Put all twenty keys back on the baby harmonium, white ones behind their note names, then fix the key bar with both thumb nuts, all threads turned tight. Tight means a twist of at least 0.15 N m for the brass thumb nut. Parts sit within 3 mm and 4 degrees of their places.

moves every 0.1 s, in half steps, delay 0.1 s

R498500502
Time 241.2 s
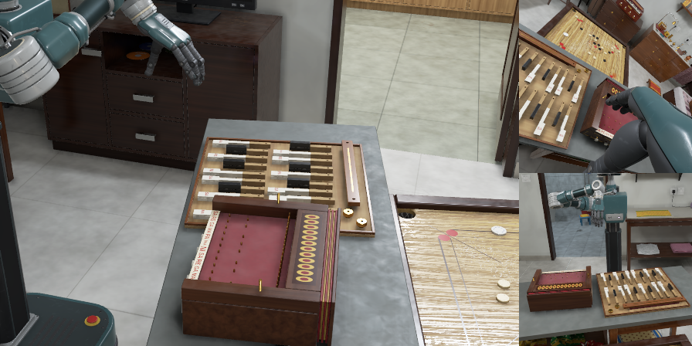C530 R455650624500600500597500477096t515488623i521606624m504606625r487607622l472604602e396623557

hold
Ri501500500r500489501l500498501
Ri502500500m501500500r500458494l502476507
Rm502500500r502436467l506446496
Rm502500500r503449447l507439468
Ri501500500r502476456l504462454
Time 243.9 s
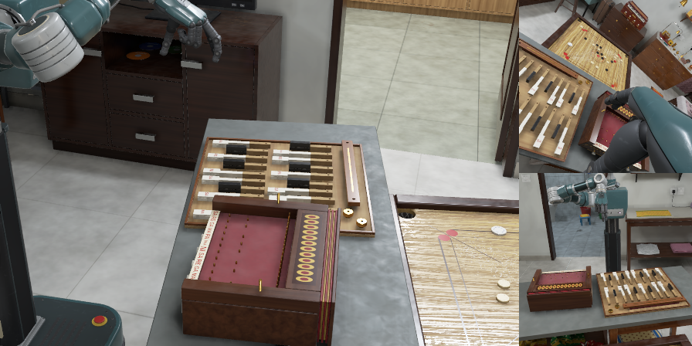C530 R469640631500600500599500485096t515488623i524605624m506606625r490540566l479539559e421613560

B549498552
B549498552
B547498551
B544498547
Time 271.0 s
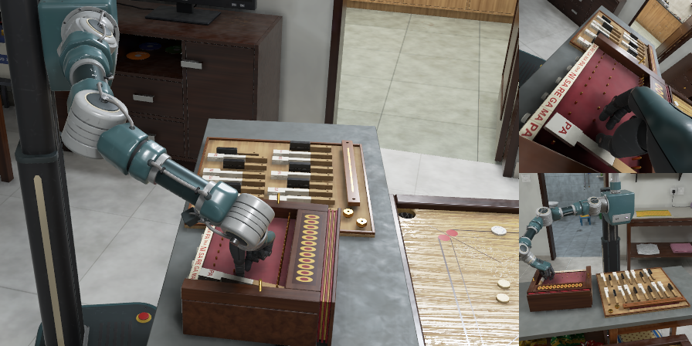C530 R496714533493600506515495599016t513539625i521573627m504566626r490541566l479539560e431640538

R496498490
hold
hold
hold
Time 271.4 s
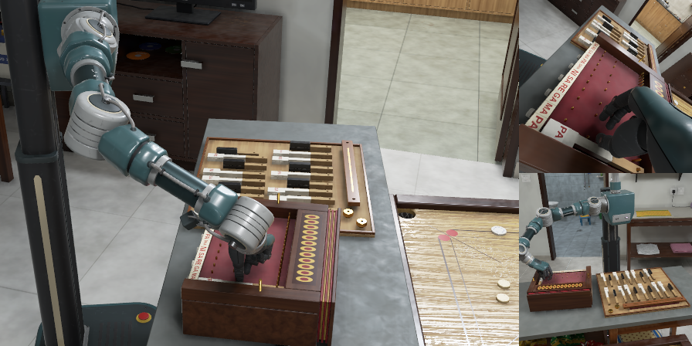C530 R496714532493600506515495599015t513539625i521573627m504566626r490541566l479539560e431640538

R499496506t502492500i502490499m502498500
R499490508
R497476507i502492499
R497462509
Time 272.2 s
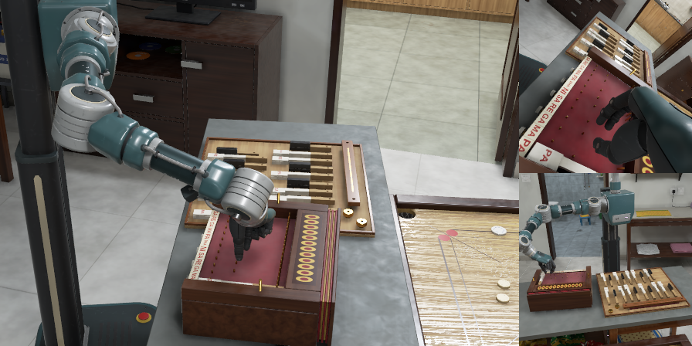C530 R496701542493600506513495599018t515531625i524563626m506564626r490541566l479539560e424635537

R498478610497494496500
R499492614497494496500
R499498616499494496500
R499498616499494496500
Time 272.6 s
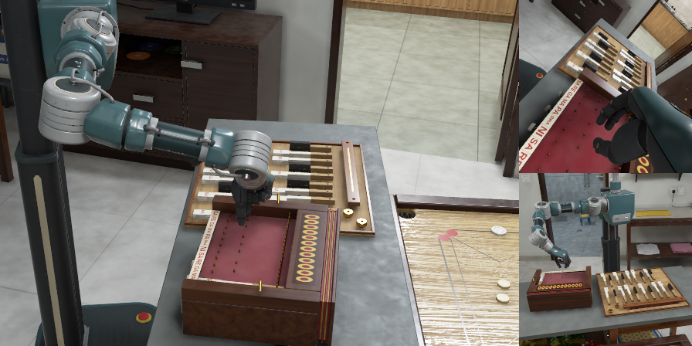C530 R496698565496600503509497600018t515531625i524563626m506564626r490541566l479539560e421632536

R497498614500492498500
R497500616500492498500
R499500616499494496500
R499500616499494496500
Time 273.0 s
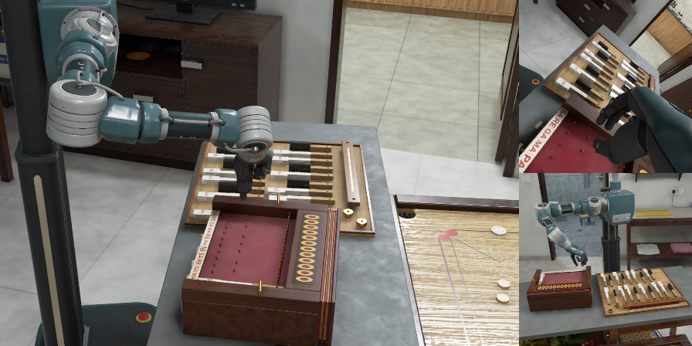C530 R496698589497600502503498600018t515531625i524563626m506564626r490541566l479539560e425635537

R497500614497494496500
R499506614497494496500e551524512
R497528604499494496500e556524517
R498554587499494496500
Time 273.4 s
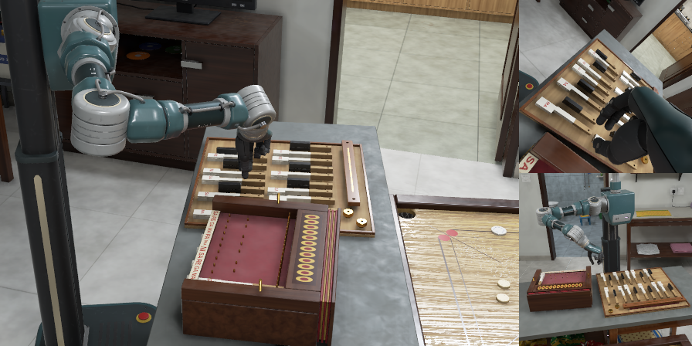C530 R496700613499600500498500600018t515531625i524563626m506564626r490541566l479539560e436640540

R497580557
R496594527
R495590507
R496578503
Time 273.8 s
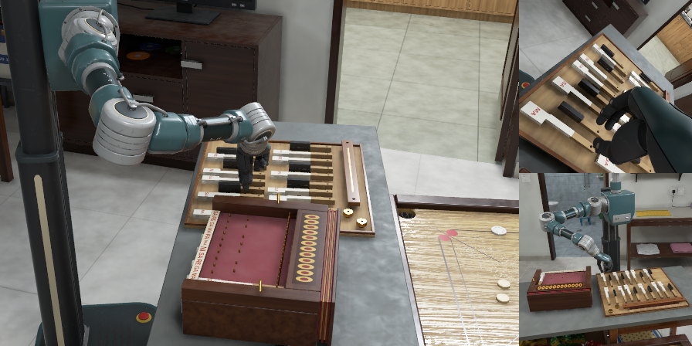C530 R496718621500600500497500600018t515531625i524563626m506564626r490541566l479539560e443647543

R496558501
R496542503
R498522500
hold
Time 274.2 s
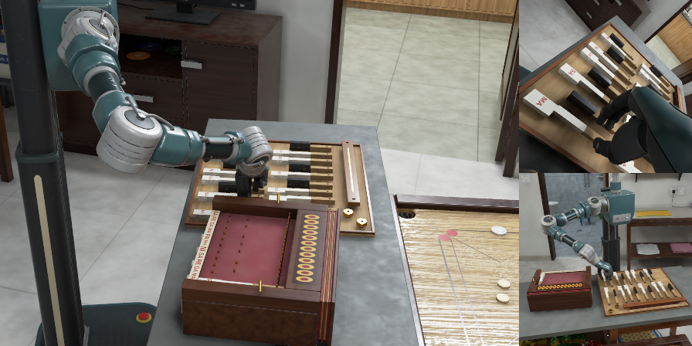C530 R495728621500600500497500600018t515531625i524563626m506564626r490541566l479539560e444651544

hold
hold
R498510502
R500522502500500502500
R500526502
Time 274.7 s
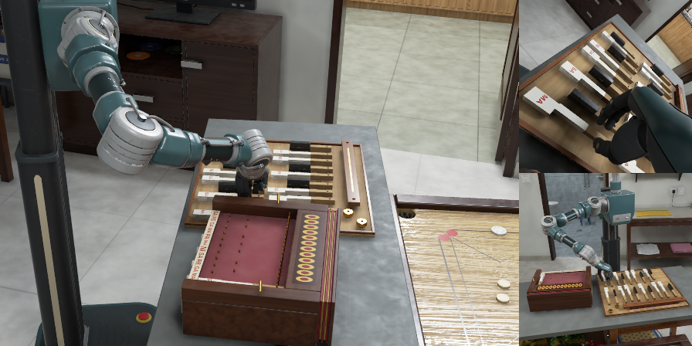C530 R496731621500600500497500600018t515531625i524563626m506564626r490541566l479539560e445652545

R498524502
R498516500
R496508501502500500500
hold
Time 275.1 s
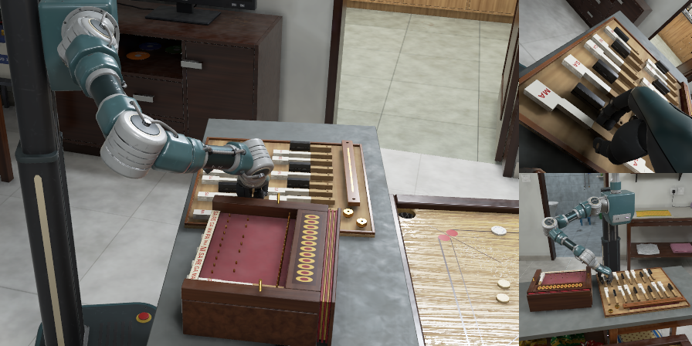C530 R496734620499600501497499600017t515531625i524563626m506563626r490541566l479539560e445653545

R498500502
hold
hold
Rt501508500i497496500m498500500
Rt501510499i498495500m498493499
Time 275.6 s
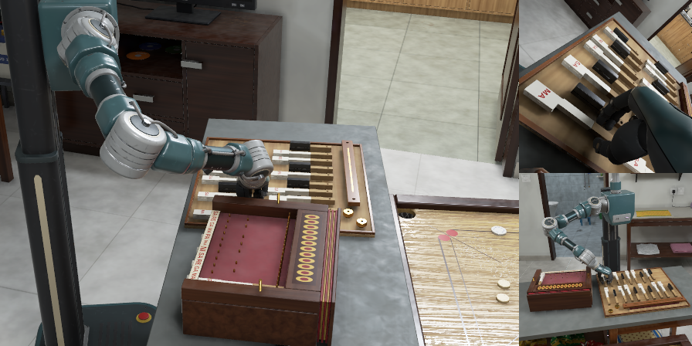C530 R496734621499600502497498600016t515532625i523562626m506563625r490541566l479539560e445653545

Rt501511498i498495499
Rt501512497i499492498
Rt501515496i499491497
Rt501516495
Rt501517494m500497498
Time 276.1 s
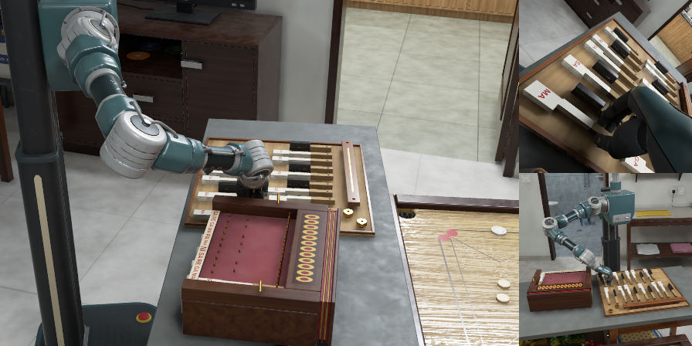C530 R496734621499600501497499600008t515537625i522560626m504560626r490541566l479539560e445653545

Rt501517494
Rt500518494
hold
hold
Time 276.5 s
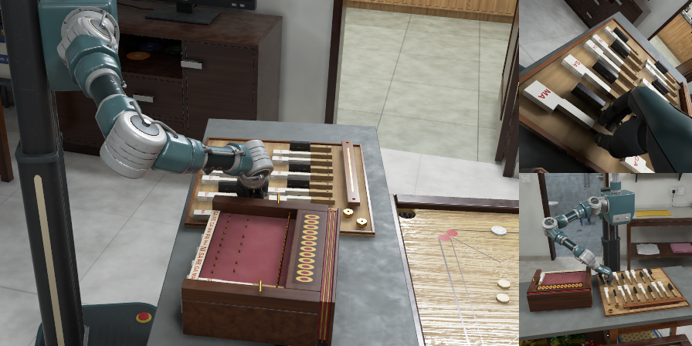C530 R496734621499600501497499600007t515539625i522561626m504561625r490541566l479539560e445653545

hold
hold
R498502500
hold
hold
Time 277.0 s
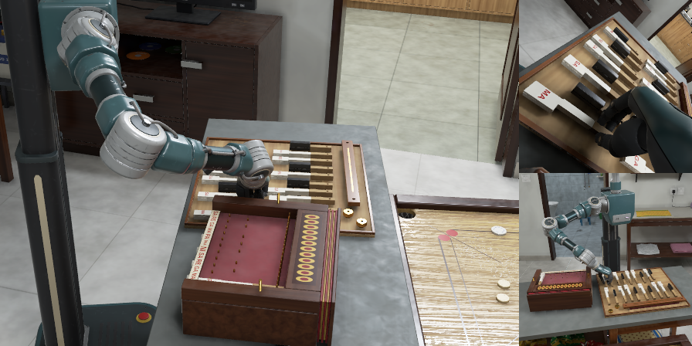C530 R496734621499600501497498600007t515539625i522561626m504561625r490541566l479539560e445653545

R498492500
R498482500
R498466502
R497458505
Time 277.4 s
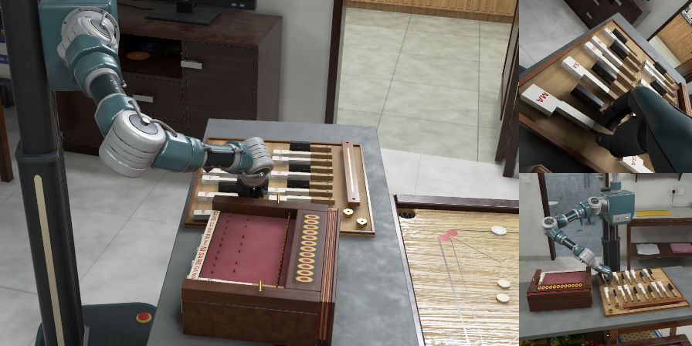C530 R496731620499600501497499600007t514539625i522561626m504562626r490541566l479539560e444652545

R498470502
hold
R498498502
R498498502
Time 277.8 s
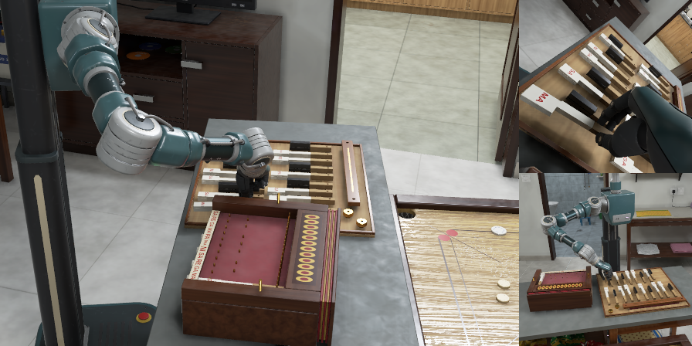C530 R496727620499600501497499600007t514539625i522561626m504562626r490541566l479539560e444651544

hold
hold
R498482502
R498462502
R498442502
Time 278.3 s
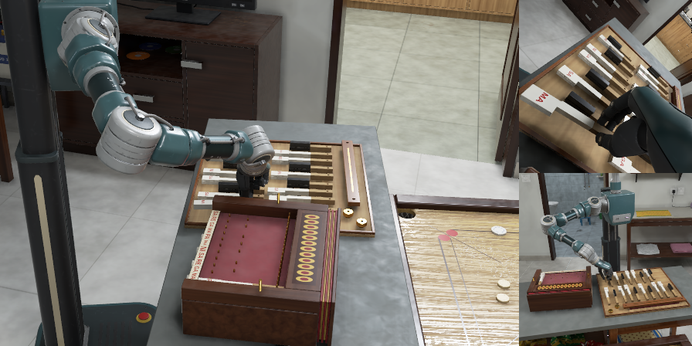C530 R496723620499600501497499600007t514539625i522561626m504562626r490541566l479539560e443649544

R498430502e492468491
R498414500e488466490
R499404494
R501408471500502500500
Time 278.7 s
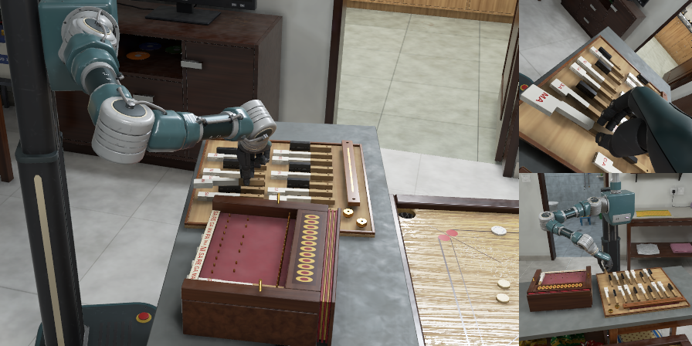C530 R496706620500600501497499600007t514539625i522561626m504562626r490541566l479539560e441643542

R505420444
R507448420500504502500
R510474403501506504500
R511490397501506504500
